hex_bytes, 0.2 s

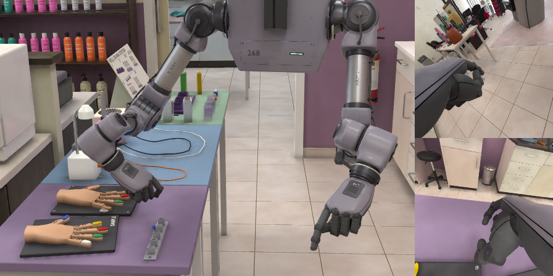R -192 680 1624, 9 91 40, 91 9 -40, 17, tips 15 24 109, 23 69 109, 5 43 74, -11 40 66, -27 37 60. L 254 614 1209, -12 99 -1, 64 9 76, 0, tips 27 -83 88, 26 -110 121, 5 -41 64, -11 -37 59, -27 -37 55. Base. Camera 739, -1 30 95, 100 2 0

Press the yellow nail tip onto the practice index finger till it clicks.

9116C689786F86276BD2B800800800800800800800800800800800800800800800800800800800800800FFF800800800800800800800800800800800800800800800800800800
